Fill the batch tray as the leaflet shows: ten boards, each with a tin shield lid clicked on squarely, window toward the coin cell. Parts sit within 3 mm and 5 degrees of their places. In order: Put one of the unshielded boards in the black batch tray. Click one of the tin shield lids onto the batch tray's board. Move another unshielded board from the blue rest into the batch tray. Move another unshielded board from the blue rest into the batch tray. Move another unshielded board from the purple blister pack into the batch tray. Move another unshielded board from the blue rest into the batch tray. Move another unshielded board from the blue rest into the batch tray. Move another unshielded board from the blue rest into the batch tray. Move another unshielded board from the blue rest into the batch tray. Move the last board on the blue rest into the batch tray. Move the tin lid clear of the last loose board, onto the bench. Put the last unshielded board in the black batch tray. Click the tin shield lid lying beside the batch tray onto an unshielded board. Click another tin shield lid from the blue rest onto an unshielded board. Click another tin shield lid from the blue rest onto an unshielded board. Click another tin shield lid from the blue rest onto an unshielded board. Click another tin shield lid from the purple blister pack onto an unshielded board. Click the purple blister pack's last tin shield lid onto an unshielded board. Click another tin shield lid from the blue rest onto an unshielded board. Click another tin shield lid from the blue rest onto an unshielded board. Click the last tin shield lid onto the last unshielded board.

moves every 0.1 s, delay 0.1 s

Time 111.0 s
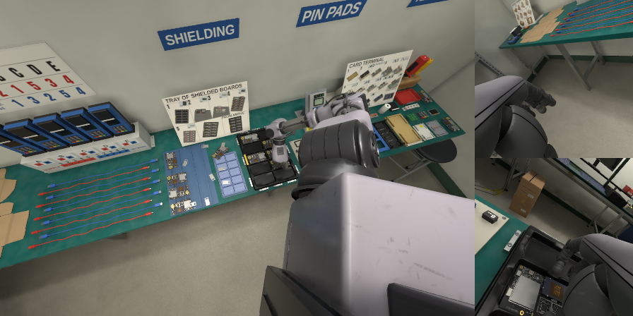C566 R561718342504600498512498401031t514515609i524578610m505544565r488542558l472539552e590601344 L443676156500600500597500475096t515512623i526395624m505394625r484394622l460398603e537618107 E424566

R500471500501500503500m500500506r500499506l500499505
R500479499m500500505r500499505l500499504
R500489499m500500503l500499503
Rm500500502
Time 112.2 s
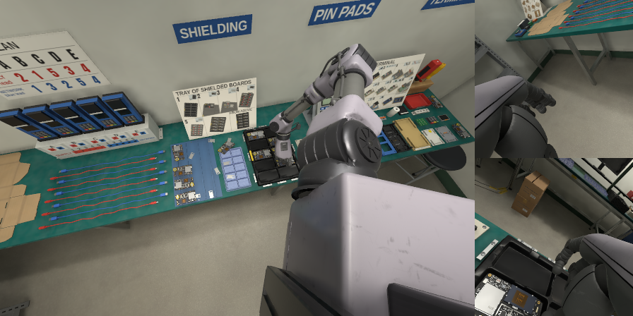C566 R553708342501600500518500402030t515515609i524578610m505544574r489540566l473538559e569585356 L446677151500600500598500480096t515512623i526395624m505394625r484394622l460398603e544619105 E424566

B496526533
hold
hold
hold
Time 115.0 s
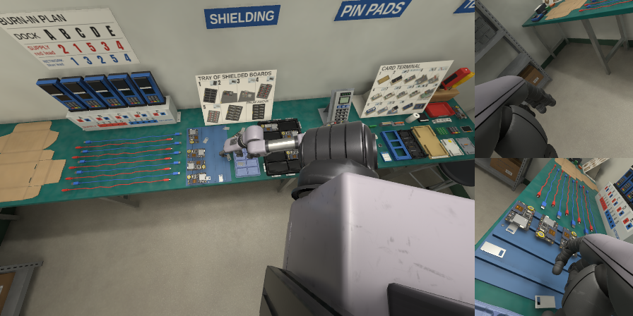C566 R488707347500600498402501522030t516515608i524577610m505544574r489540566l473538559e583633320 L444676157500600500597500476096t515512623i526395624m505394625r484394622l460398603e538618109 E424566

R458503505502534500500
R459504505501534500500
R460504506501533499500
R460504506501534499500
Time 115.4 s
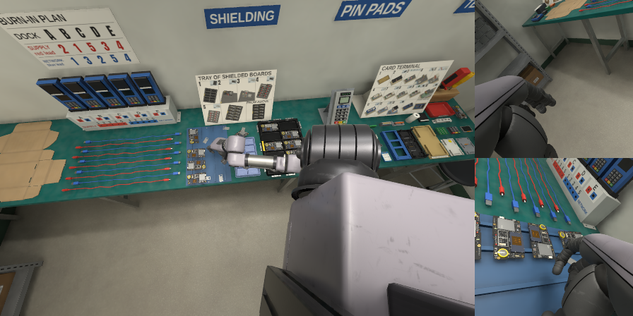C566 R470709350500600498425501566030t516515608i524577610m505544574r489540566l473538559e561649303 L444676157500600500597500476096t515512623i526395624m505394625r484394622l460398603e538618109 E424566

R459504505501533499500
R461506505502533499500
R461506506502533499500
R462507507501532499500
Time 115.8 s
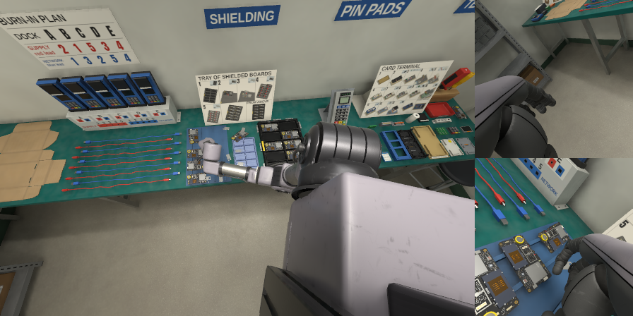C566 R453711352500600499465501594030t516515608i524577610m505544574r489540566l473538559e533651296 L444676157500600500597500476096t515512623i526395624m505394625r484394622l460398603e538618109 E424566

R465509508501530500500
R475510508501524500500
R485510506501516499500
R494506504
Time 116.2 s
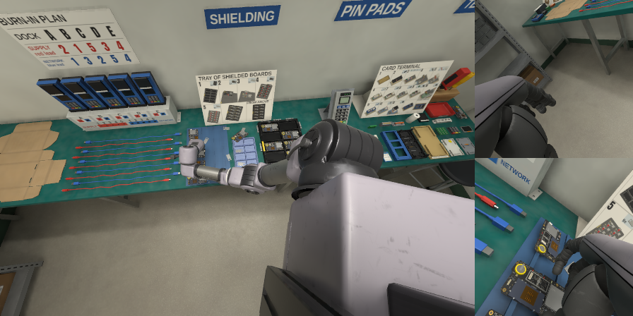C566 R440715356500600499504501600030t516515608i524577610m505544574r489540566l473538559e510645297 L444676157500600500597500476096t515512623i526395624m505394625r484394622l460398603e538618109 E424566

R498502501500502500500
hold
hold
hold
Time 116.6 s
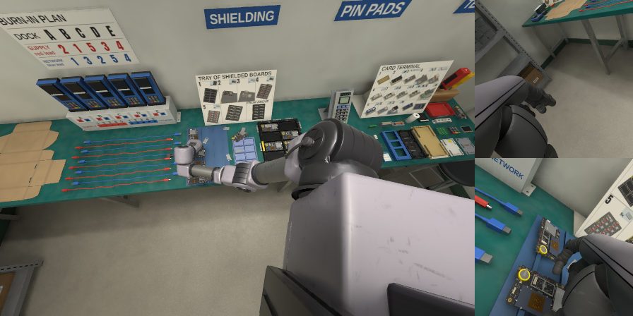C566 R439716356500600499508501600030t516515608i524577610m505544574r489540566l473538559e508645297 L444676157500600500597500476096t515512623i526395624m505394625r484394622l460398603e538618109 E424566

hold
hold
R501500501
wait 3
R499508500
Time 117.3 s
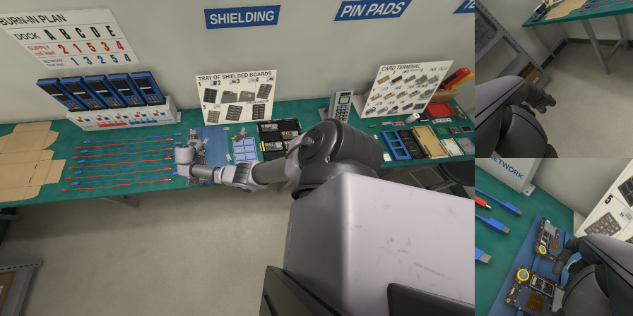C566 R440716356500600499508501600030t516515608i524577610m505544574r489540566l473538559e508645297 L444676157500600500597500476096t515512623i526395624m505394625r484394622l460398603e538618109 E424566

R499515499
R499516499
R500512499
R500506500
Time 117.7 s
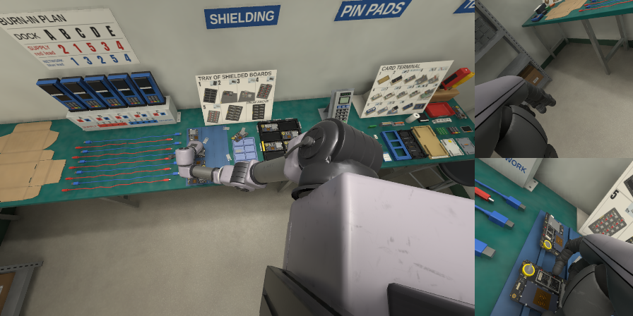C566 R439722356500600499508501600030t516515608i524577610m505544574r489540566l473538559e505643298 L444676157500600500597500476096t515512623i526395624m505394625r484394622l460398603e538618109 E424566

R500502500
hold
Rt500502500
Rt500505500
hold
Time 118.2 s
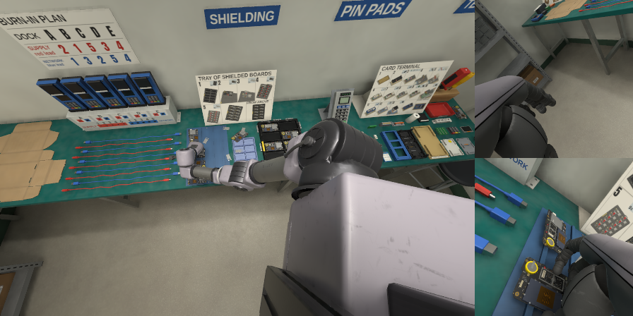C566 R439723356500600500508500600029t516516608i524577609m505544574r489540566l473538559e505643298 L444676157500600500597500476096t515512623i526395624m505394625r484394622l460398603e538618109 E424566

Rt500505500
Rt500502500
Ri500497500m500500499r500500499
R500500500t500503499i499495499m500500497r500500497l500500497
R500496500
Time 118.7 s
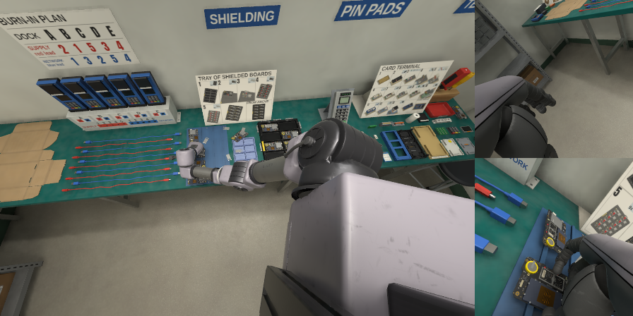C566 R439723356500600500508500600025t515520608i524576609m505544573r489540565l473538558e505643298 L444676157500600500597500476096t515512623i526395624m505394625r484394622l460398603e538618109 E424566

R500491500m500500497r500500497
R500486500t501504499m500500497r500500497l500500498
R500484501m500500497l500500498
R500489500m500500497r500500497l500500498
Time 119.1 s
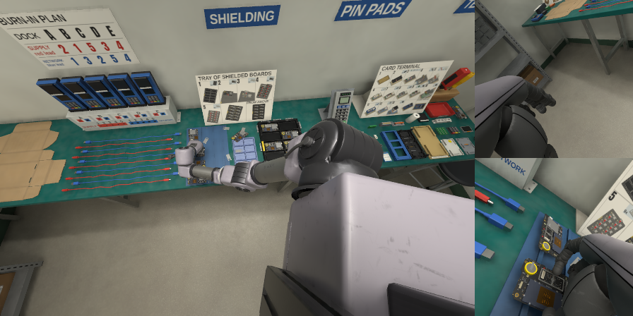C566 R440717356500600500508500600025t515520608i524576609m505544569r489540561l473538555e508645297 L444676157500600500597500476096t515512623i526395624m505394625r484394622l460398603e538618109 E424566

hold
Rm500500497r500501498l500501498
hold
R501499501
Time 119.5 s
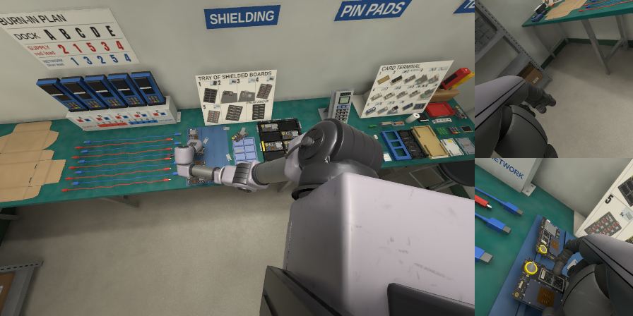C566 R440716356500600499508501600025t515520608i524576609m505544565r488541558l473538553e508645297 L444676157500600500597500476096t515512623i526395624m505394625r484394622l460398603e538618109 E424566

R509497503m500501499r500501499l500501499
R520495506
R534496509500499500500
R546497512
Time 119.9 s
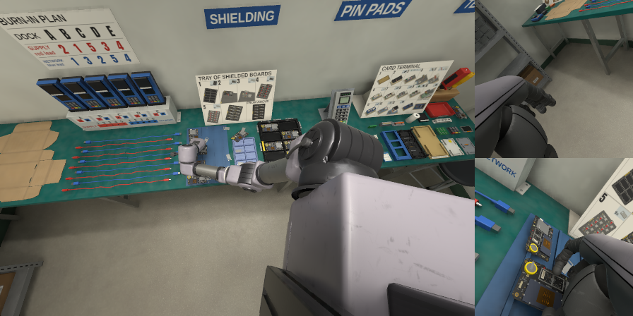C566 R448715359500600500508500600026t515520608i524576610m505545564r488542557l472539552e518648298 L444676157500600500597500476096t515512623i526395624m505394625r484394622l460398603e538618109 E424566

R552498513
R553498514501499500500
R553499514501499501500
R554500514
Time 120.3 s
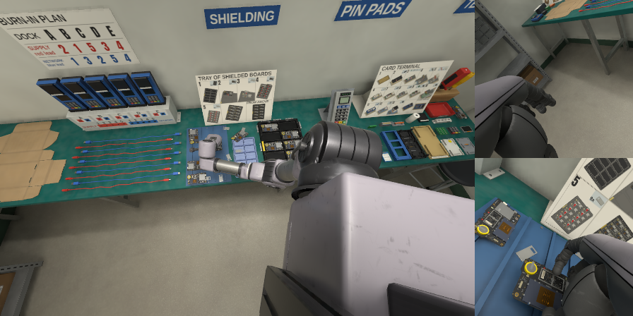C566 R470714364499600501506499600026t515520608i524576610m505545564r488542557l472539552e541651303 L444676157500600500597500476096t515512623i526395624m505394625r484394622l460398603e538618108 E424566

R554500515
R554500515500499500500
R552500514
R553501514500499500500
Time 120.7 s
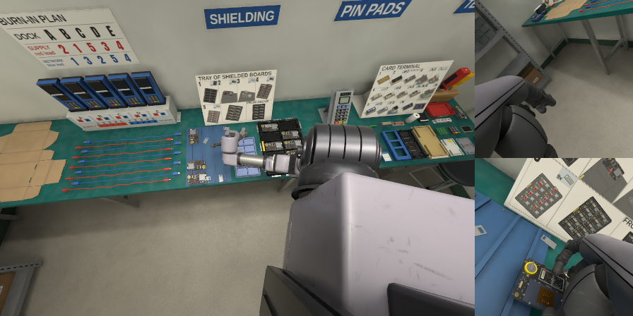C566 R494714371499600501505499600026t515520608i524576610m505545564r488542557l472539552e565645311 L444676157500600500597500476096t515512623i526395624m505394625r484394622l460398603e538618108 E424566

R553501514
R554501514500499501500
R553501514
R553502514
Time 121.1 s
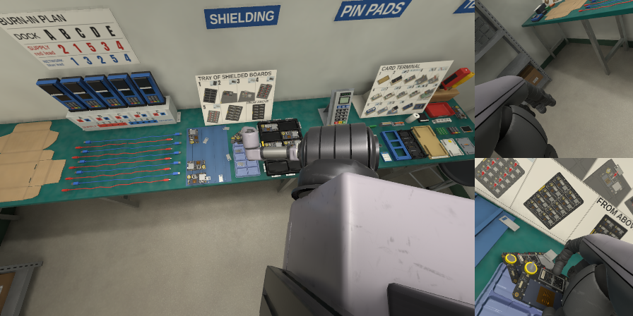C566 R516715377497600501504499600026t515520608i524576610m505545564r488542557l472539552e585632320 L444676157500600500597500476096t515512623i526395624m505394625r484394622l460398603e538618108 E424566

R554503515500499500500
R553503514
R553504514
R549506513500500501500
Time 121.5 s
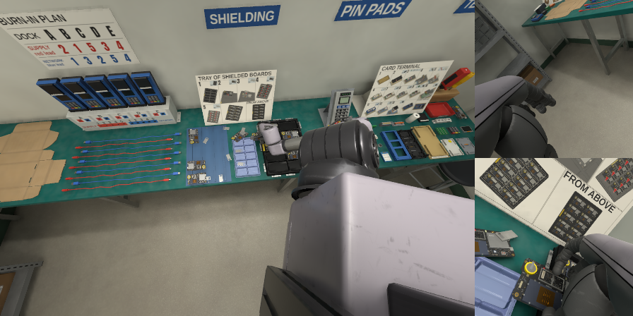C566 R540716383497600501503499600026t515520608i524576610m505545564r488542557l472539552e596616328 L444676157500600500597500476096t515512623i526395624m505394625r484394622l460398603e538618108 E424566

R537507510
R525507506500499500500
R512504503
hold
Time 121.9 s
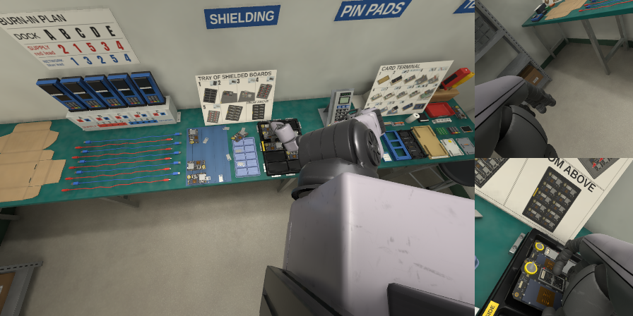C566 R551719386497600501502499600026t515520608i524576610m505545564r488542557l472539552e599612329 L444676157500600500597500476096t515512623i526395624m505394625r484394622l460398603e538618109 E424566

R500500500
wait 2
R500500500
R500503500
R500509499501501501500
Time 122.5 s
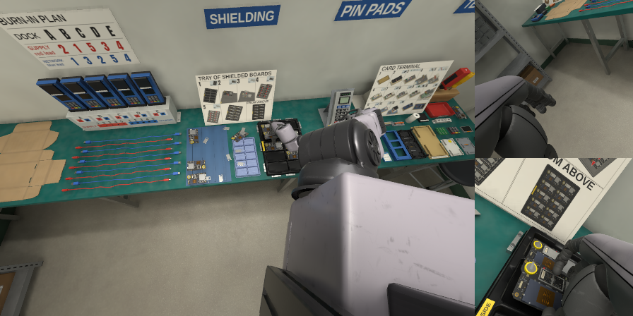C566 R551719386497600501502499600026t515520608i524576610m505545564r488542557l472539552e599612329 L444676157500600500597500476096t515512623i526395624m505394625r484394622l460398603e538618109 E424566

R500512499
R500511499500500501500
R500507500t500502500i500498500
Rt501500500i500499500
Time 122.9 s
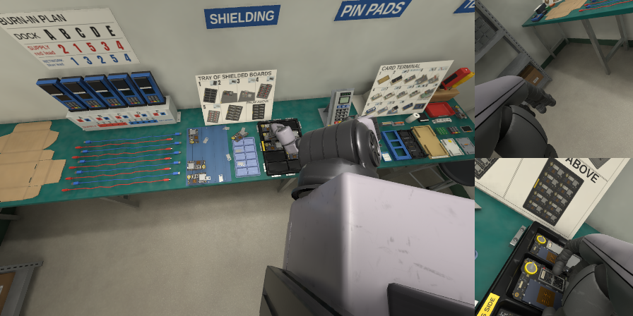C566 R552723386495600501503499600026t515520608i524576610m505545564r488542557l472539552e598617325 L444676157500600500597500476096t515512623i526395624m505394625r484394622l460398603e538618109 E424566

Rt501499501i500501500
R500501500
Rt500498501i500502501
Rt500498501
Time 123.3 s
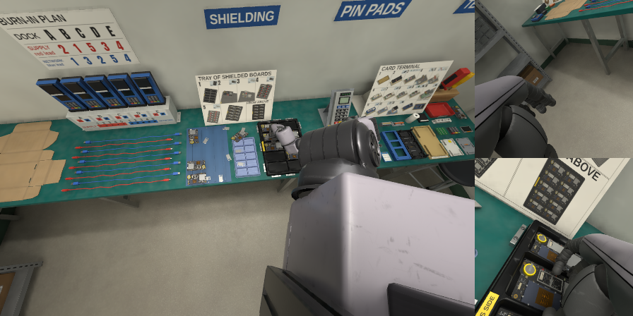C566 R552723386495600501503499600027t515519608i524578610m505545564r488542557l472539552e598617326 L444676157500600500597500476096t515512623i526395624m505394625r484394622l460398603e538618109 E424566

Rt500497501i500501500
Ri500500499
Rt501497501i500499499
R498497499t501497501
R496489498t501497501
R485485494
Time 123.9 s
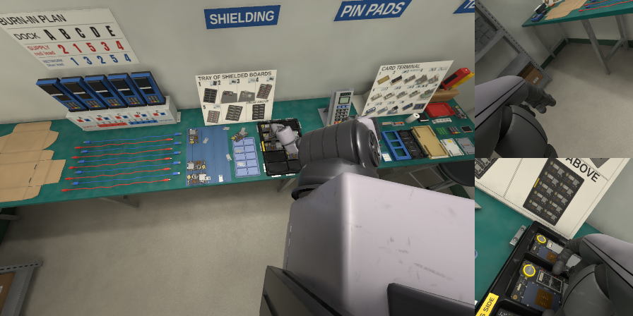C566 R551721385495600501503499600030t515516608i524577610m505545564r488542557l472539552e599615327 L444676157500600500597500476096t515512623i526395624m505394625r484394622l460398603e538618109 E424566

R469487487t500499500m500500502r500500501l500500501
R456491481500500499500m500498509r500498509l501498508
R451494479
R451496480500501499500m500500507r500499506l500499505
